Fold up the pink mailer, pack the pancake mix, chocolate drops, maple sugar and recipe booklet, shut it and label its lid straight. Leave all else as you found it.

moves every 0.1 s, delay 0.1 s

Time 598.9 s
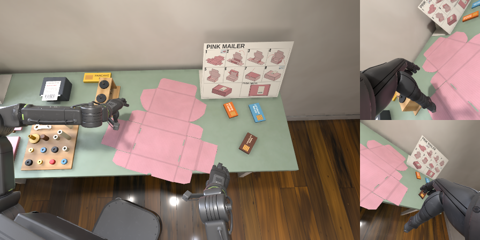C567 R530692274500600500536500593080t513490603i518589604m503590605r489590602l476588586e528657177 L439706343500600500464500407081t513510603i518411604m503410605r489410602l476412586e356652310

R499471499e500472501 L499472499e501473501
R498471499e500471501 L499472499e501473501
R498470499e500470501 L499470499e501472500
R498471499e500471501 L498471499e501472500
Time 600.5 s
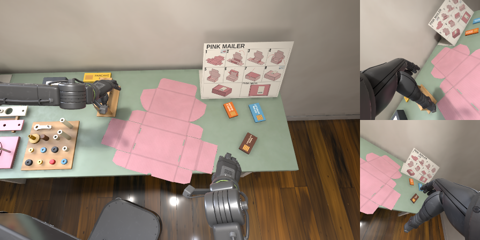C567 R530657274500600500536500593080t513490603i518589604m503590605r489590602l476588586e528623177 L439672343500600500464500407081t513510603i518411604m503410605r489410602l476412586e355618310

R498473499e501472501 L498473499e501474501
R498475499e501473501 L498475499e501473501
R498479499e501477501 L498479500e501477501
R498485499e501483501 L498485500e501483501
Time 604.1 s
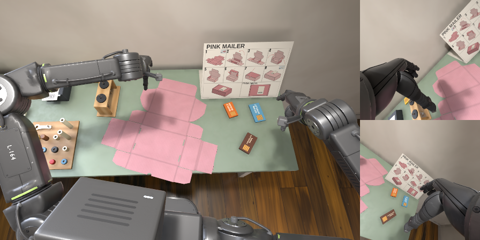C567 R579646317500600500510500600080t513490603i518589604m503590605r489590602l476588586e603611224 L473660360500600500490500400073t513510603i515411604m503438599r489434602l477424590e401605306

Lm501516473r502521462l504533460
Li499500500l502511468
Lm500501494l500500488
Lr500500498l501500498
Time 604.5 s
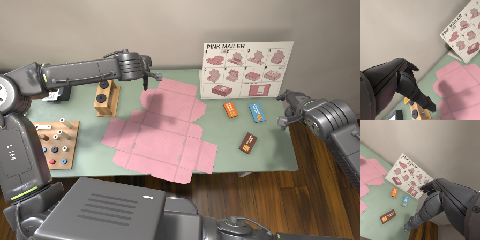C567 R579646317500600500510500600080t513490603i518589604m503590605r489590602l476588586e603611224 L473660360500600500490500400061t513511603i513411604m505463565r491467559l482468552e401605306

Rm500499500 Lr500500498l500500498
Ri498500500m500484499r500491501l500498501 Ll500500498
Ri496500500m500463488r500464495l502480506 Lm500500499r500500498
Ri496500500m501453468r502446473l505455497 Ll500499499
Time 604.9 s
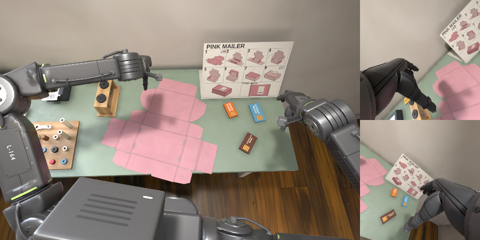C567 R579646317500600500510500600080t513490603i517589604m503580605r489584603l477586587e603611224 L473660360500600500490500400061t513511603i513411604m505464563r491467557l482468551e401605306

Ri497500500m502464463r502456456l506448473
Rm501484473l504467460 Lr500499499
Rm501496488l501489468
Rm500499494l500500488
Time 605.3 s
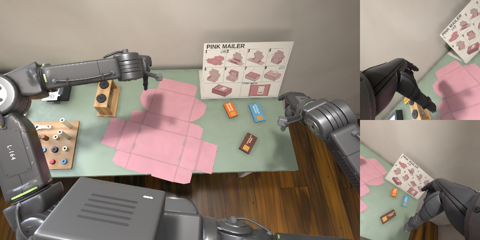C567 R579646317500600500510500600061t513490603i513589604m505537567r491533561l482532558e603611224 L473660360500600500490500400061t513511603i513411604m505464562r492467556l482467550e401605306

Rm500500496r500501495l500500496 Li500501500
R494510499500496500500t500506501i500495501m500500497r500501496l501501498 L495509497500505500500t500494501i500506501
R488526499501491500500t500509500i500490498 L488525494501512499500t500491500i500510498
R481546499501484501500t500512495i500488494 L480544490501521499500t500489496i500515490
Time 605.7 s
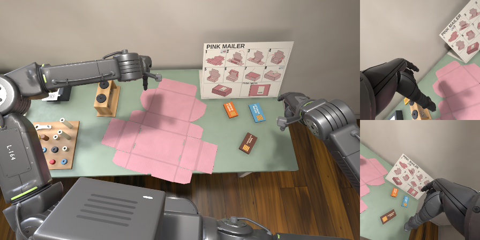C567 R578649317500600500507500600052t513495604i513583605m505537562r491534556l482533550e604612224 L472662360500600500486500401052t513505604i513418605m505464562r492466556l482467550e399607306

R474562500501479501500t500513488i500487487 L473560487501528498500t500487489i500513487e458536493
R470572501501475501500t500511488i500490489 L469569485501533498500t500488487i500509489e457540490
R468576502502474501500t500508495i500498499 L468574484501535498500t500493491i500503495e459542488
R467577504502473501500t500512498i501489497m500500498r500500498l500500498 L467575482501536498500t500497495i500501499e463540486
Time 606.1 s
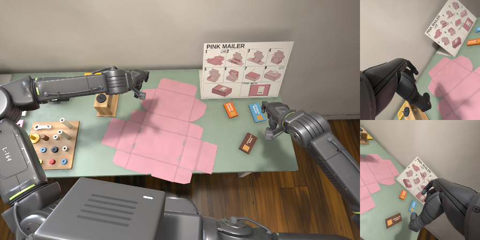C567 R571666318499600501486499599032t513508593i513569593m505537562r491534556l482533550e606621226 L465679357501600501460501408031t513491593i513432592m505464562r492466556l482467550e390615305

R467576508502472501500t500502498i500500499m500499500r501500500l500499500 L467574480501535498500t500498500i500503500e469536486
R468574514502471501500t500507499i501491496m500500499r500500499l500500499 L466571475501535498500t500494500i501507499m501500498r500500498l500500498e471537484
R467572521502470501500t500496498i499504499m500500501r500500501l500500501 L465567471502534497500t500497500i500502500m501500500r500500499l500501500e470539480
R465570527502470501500 L463562464502533497500t500501499i500497500e470538477
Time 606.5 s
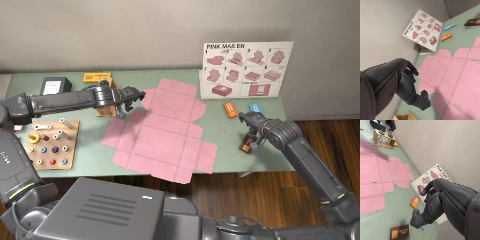C567 R562690321497600502457497590022t513515592i514563592m505536562r492534555l482533549e607646232 L455702350503600501429503430024t513487591i514436591m505464561r492466555l482467549e379627300

R462570532502469501500 L462559457502532497500m500500501r500500501l500500501e474534476
R461569534502469501500 L461555452501532498500e474533472
R462568536503468501500 L461553449501531498500
R464567536503468501500 L462552447501531498500
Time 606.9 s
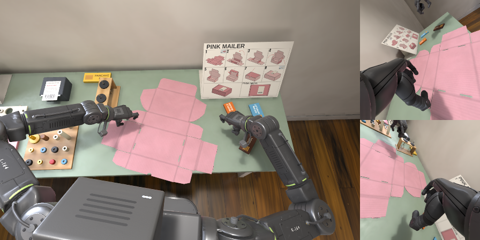C567 R550712331495600502430495571028t513511591i513568592m505537562r492534556l482533550e598672244 L444721338506600501409506459029t513489591i513432591m506464562r492466555l482467550e370638293

R465567536503468501500 L462551446501532498500
R466567535503469501500 L463552446501531498500
R467568534503471501500 L464553449501530498500
R473563527503477501500 L471551459501524498500
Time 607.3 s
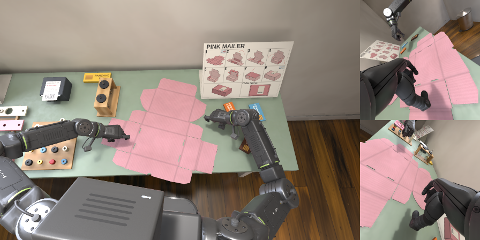C567 R539733343492600502410492543028t513511591i513568592m505537562r492534556l482533550e583685260 L432737321507600500401507491029t513489591i513432591m505464562r492466556l482467550e363650282

R483555517502485500500 L482547473501516499500
R492539507 L491535486e508519504
R499522502 L498521493
L500509497
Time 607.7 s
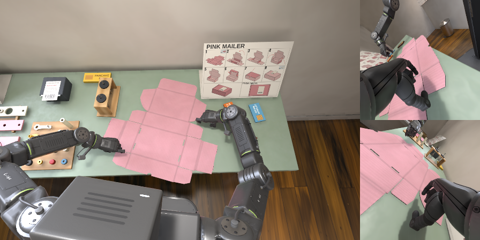C567 R533750349491600502404491527028t513511591i513568592m505537562r492534556l482533550e567689273 L426751313509600499401509508029t513489591i513432591m505464562r492466556l482467550e363658279

hold
hold
hold
hold
hold
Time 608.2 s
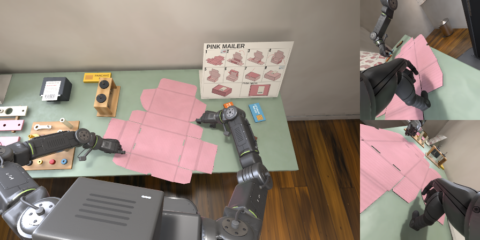C567 R533752349492600502404491527028t513511591i513568592m505537562r492534556l482533550e566690273 L426753313509600499401509509029t513489591i513432591m505464562r492466556l482467550e364659279

R502499498
L501498498
hold
hold
hold
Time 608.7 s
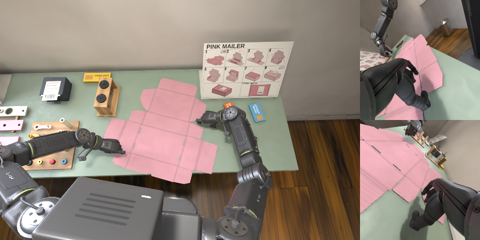C567 R534751349492600502404491527028t513511591i513568592m505537562r492534556l482533550e567690273 L426753313509600499401509509029t513489591i513432591m505464562r492466556l482467550e364659279

R500499499
Le500505497
Le499511491
Le498517484
Le498521481
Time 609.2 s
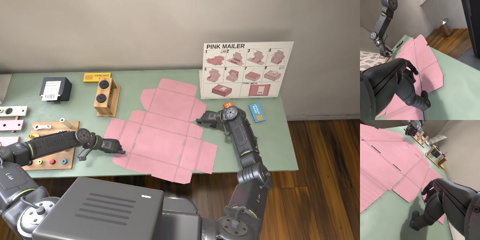C567 R534751349492600502404491527028t513511591i513568592m505537562r492534556l482533550e567690273 L426753313509600499401509509029t513489591i513432591m505464562r492466556l482467550e363660278

Le499523479
L500500499500500500500e500525478
Le502526478
Le504527477
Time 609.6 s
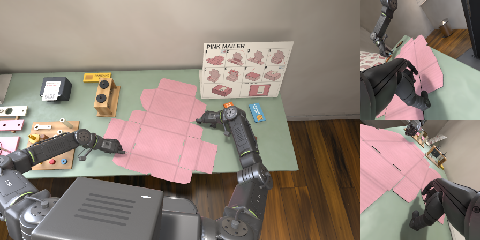C567 R534751349492600502404491527028t513511591i513568592m505537562r492534556l482533550e566689273 L426753313509600499401509509029t513489591i513432591m505464562r492466556l482467550e363666272

Le506528476
Le508529475
Le511532474
Le515534473
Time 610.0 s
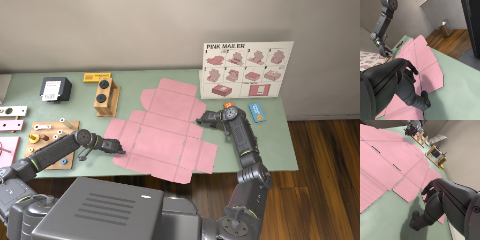C567 R534751349492600502404491527028t513511591i513568592m505537562r492534556l482533550e566689273 L426753313509600499401509509029t513489591i513432591m505464562r492466556l482467550e364675265

Le519537472
Le525539472
Le529539474
Le524530481
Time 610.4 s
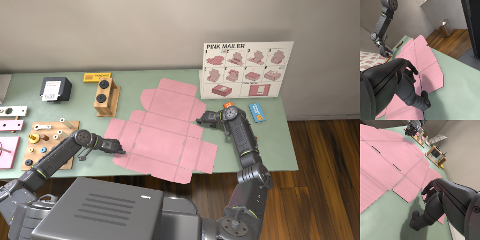C567 R534751349492600502404491527028t513511591i513568592m505537562r492534556l482533550e566689273 L426753313509600499401509509029t513489591i513432591m505464562r492466556l482467550e369685256

hold
L500499499
hold
hold
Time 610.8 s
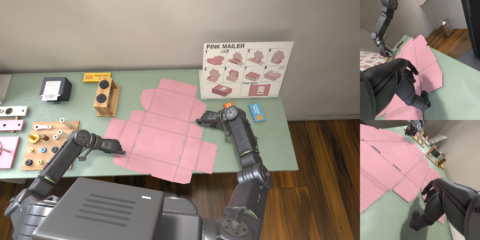C567 R534751349492600502404491527028t513511591i513568592m505537562r492534556l482533550e566689273 L426753313509600499401509509029t513489591i513432591m505464562r492466556l482467550e375693251

hold
L501507500e501499505
L502514500e501499508
L501519500e503501508
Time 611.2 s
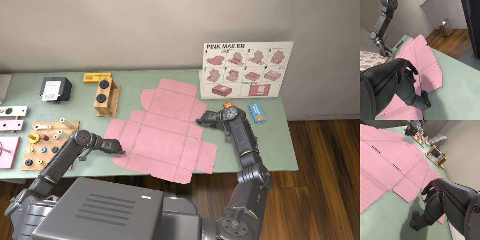C567 R534751349492600502404491527028t513511591i513568592m505537562r492534556l482533550e567689273 L426754313509600499401509509029t513489591i513432591m505464562r492466556l482467550e375693251

L501520499
L500517499
L500514499
hold
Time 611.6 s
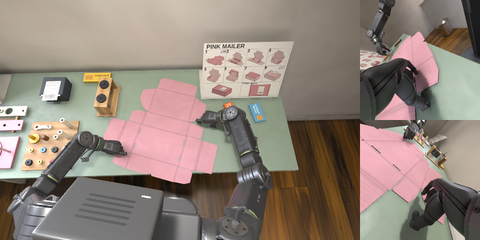C567 R534751349492600502404491527028t513511591i513568592m505537562r492534556l482533550e566689273 L426760313509600499401509509029t513489590i513432591m505464562r492466556l482467550e376693253

hold
L501506499
hold
hold
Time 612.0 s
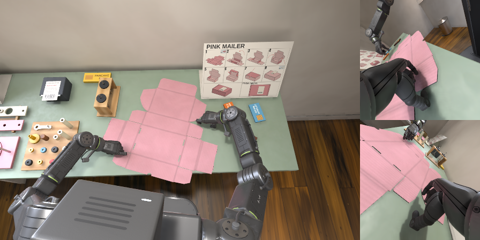C567 R534751348492600502404491527028t513511591i513568592m505537562r492534556l482533550e566689274 L426760313508600500401508509028t513488590i513432591m505464562r492466556l482467550e376694253

hold
L503504498
L506502497
L509502495
L513502492500499498500
L515502489500497499500
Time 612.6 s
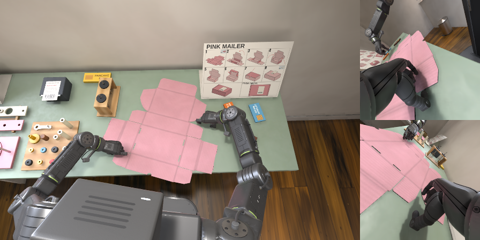C567 R534751349492600502404491527028t513511591i513568592m505537562r492534556l482533550e566689274 L427760313508600500401508509029t513489590i513432591m505464562r492466556l482467550e376694253

L517502486500495499500
L518502484499494499500
L519502484499494499500
L519502484499494499500
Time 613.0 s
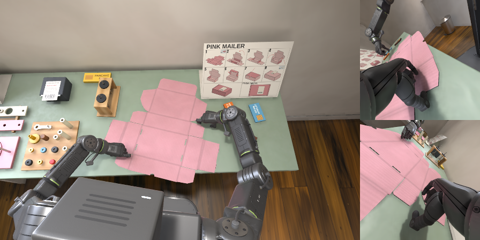C567 R534751349492600502404491527028t513511591i513568592m505537562r492534556l482533550e566689273 L432760309508600500400508504029t511489590i513432591m505464562r492466556l482467550e376694249

L519502484500494499500t503500500
L519502483500493499500
L518502483500493499500
L515502485500494499500
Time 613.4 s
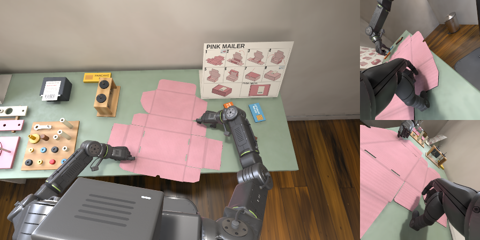C567 R534751349492600502404491527028t513511591i513568592m505537562r492534556l482533550e566689273 L437760306508600501400508498028t512489590i513432591m505464562r492466556l482467550e377695246

L512502488t503501501
L508502492500497499500
L505500496
L503489504
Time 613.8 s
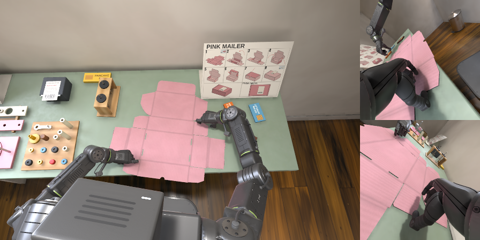C567 R534751349492600502404491527028t513511591i513568592m505537562r492534556l482533550e566689273 L441760302508600501401508493029t513489591i513432591m505464562r492466556l482467550e377696243

L503476514
L506467531t501500500
L509466547t499500499
L510475561
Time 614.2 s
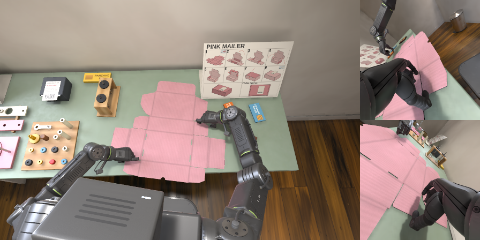C567 R534751349492600502404491527028t513511591i513568592m505537562r492534556l482533550e566689273 L442753307508600501401509492029t515490591i513432591m505464562r492466556l482467550e378696248

L509484571
L508491576t499500500
L508494577500500500500
L506499577
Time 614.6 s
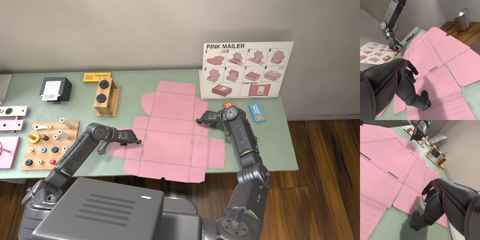C567 R534751349492600502404491527028t513511591i513568592m505537562r492534556l482533550e566689273 L444749326509600500401509492029t514489591i513432591m505464562r492466556l482467550e384697261

L503503574
L500507564
L498509550
L498507531
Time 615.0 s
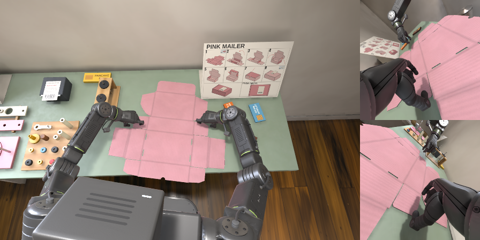C567 R534751349492600502404491527028t513511591i513568592m505537562r492534556l482533550e567689273 L446749350509600500401509492029t513489591i513432591m505464562r492466556l482467550e397695281

hold
hold
hold
hold
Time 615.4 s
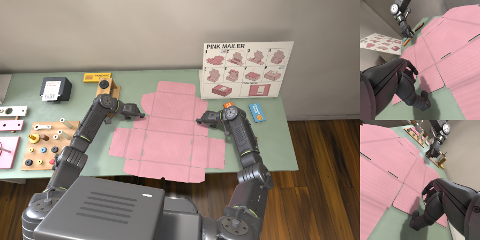C567 R534751349492600502404491527028t513511591i513568592m505537562r492534556l482533550e567689273 L445751358509600500401509492029t513489591i513432591m505464562r492466556l482467550e403692288

hold
R501509497 L501509499500501500500
R502517494500501500500 L503518499500502500500
R502523494 L503523499
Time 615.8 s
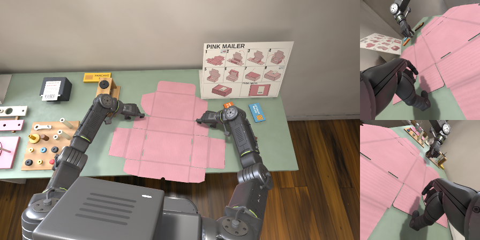C567 R534752349492600502404491527028t513511591i513568592m505537562r492534556l482533550e567689273 L445752358509600500401509492029t513489591i513432591m505464562r492466556l482467550e403692288

R501522495 L502523498
R501519497500501500500 L501519498
R500514498 L500514498
L500508499
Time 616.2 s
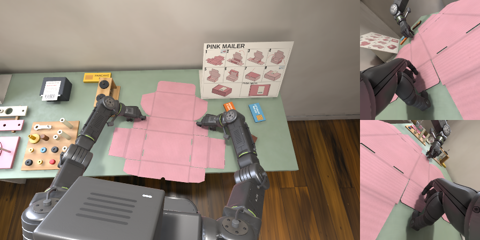C567 R535759347491600502404491528028t513511591i513568592m505537562r492534556l482533550e564691273 L446759358509600500401509494029t513489591i513432591m505464562r492466556l482467550e408692290

R499505499
hold
hold
hold
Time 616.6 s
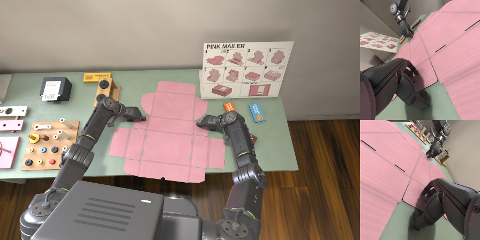C567 R535760347492600503405491529028t512511591i513568592m505537562r492534556l482533550e563691274 L446760358508600501401508494028t513489590i513432591m505464562r492466556l482467550e409691292

hold
R496503500t501499500 L503504498
R494502500 L506502498
R491502500 L509502498
R490501500 L510501498
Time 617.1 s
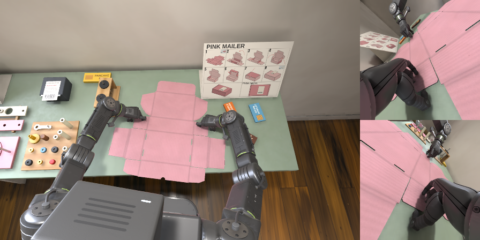C567 R534760347492600502405492529029t513511591i513568592m505537562r492534556l482533550e562691275 L446760358508600501400508494029t513489590i513432591m505464562r492466556l482467550e409692291

R492497499 L507498497
R494493498 L505493497
R495486498 L504487497
R494480498 L505480497
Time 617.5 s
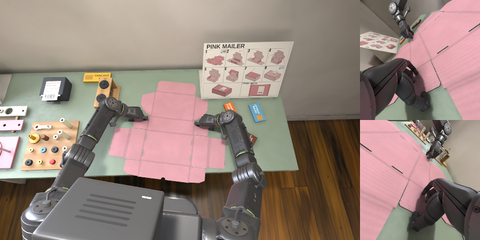C567 R532759348492600502405492529030t513509591i513568592m505537562r492534556l482533550e562692274 L448759358508600500401508494030t513491591i513432591m505464562r492466556l482467550e409692291

R490473499t500503499 L510473496
R485469500 L515469496t501497499
R478468502500502500500e507495500 L522468495500498499500
R471469503500505500500t501505498e504496501 L529470496500495499500t501495498
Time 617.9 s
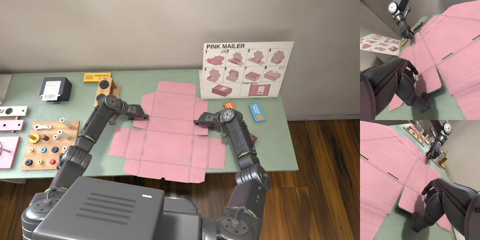C567 R530753348492600502405492529031t513508592i513568592m505537562r492534556l482533550e566691272 L450752357508600501401508494032t512492592i513432591m505464562r492466556l482467550e406693289

R465475505500511501500e501500499 L535476496500489499500
R461482506500517501500t501506498 L540483497500483499500t502494498
R458491508500522502500 L542492498499478499500
R458500509500525502500 L543501499499475498500t503496499
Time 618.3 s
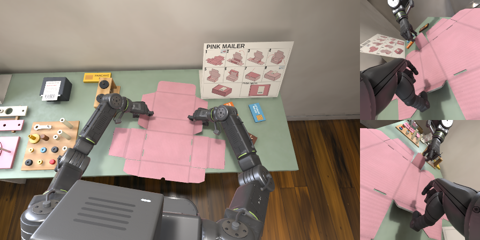C567 R522743349493600503407493537028t512511590i513568592m505537562r492534556l482533550e567690272 L459743357507600502401508485028t511489590i513432591m505464562r492466556l482467550e405694287

R461508509500524502500 L539509500500476498500
R467515507501522502500t501498501 L533515500500478498500t502502500
R475522505501518501500t500496501 L525522499500482499500t501504501
R482527503501514501500t499494501 L518526499500485499500t500506501
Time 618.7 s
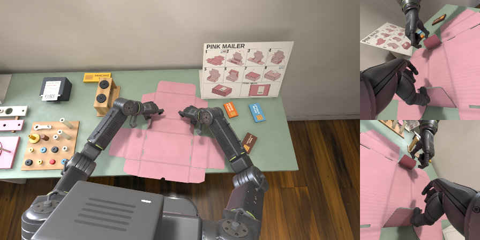C567 R510743352494600505420492559022t515517589i513568592m505537562r492534556l482533550e563693271 L471743357507600503408508461022t515483589i513432591m505464562r492466556l482467550e410698284

R486525501501513501500t500496501 L514525498501487500500t499504501
R489524500501512500500t500497500 L511524497501488500500t499504501
R492523500501513500500 L508523498501487500500
R495523501500512500500 L505522499501488500500t499502500
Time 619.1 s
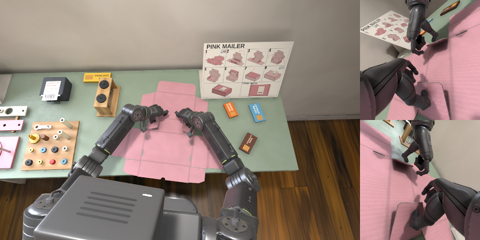C567 R505751353494600506430491571028t514511590i513568592m505537562r492534556l482533550e557697270 L476751357507600504415508447028t514489590i513432591m505464562r492466556l482467550e415701281

R497518501500509500500t499499500 L502518500501491500500
R498512500 L501512500
R499506499 L500506500
L500503499t499500500
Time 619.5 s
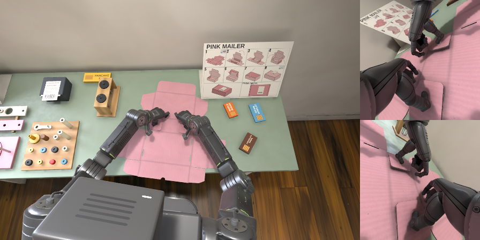C567 R504757354494600506438492578029t513510591i513568592m505537562r492534556l482533550e553700269 L478757357507600505421508439030t513490591i513432591m505464562r492466556l482467550e418703279

hold
Lt500499500
Rt501499500
Lt501499500
R500499499 L500500500
R501485497500499500500t502499500 L499485498500501499500
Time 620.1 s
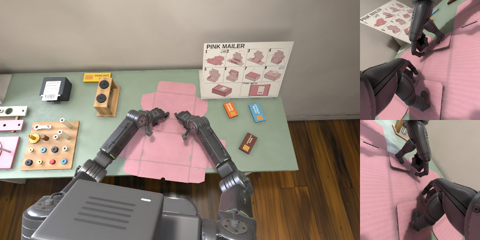C567 R503757354495600506438492578029t512511590i513568592m505537562r492534556l482533550e552700269 L477757357506600505422508438029t513489591i513432591m505464562r492466556l482467550e419703279

R502468492500497500500 L498468493500503499500
R503453482501493500500t502500500 L494453483500507499500
R504448468501490500500 L489448469500510500500
R505458450500486500500t500501500 L483459452500514500500
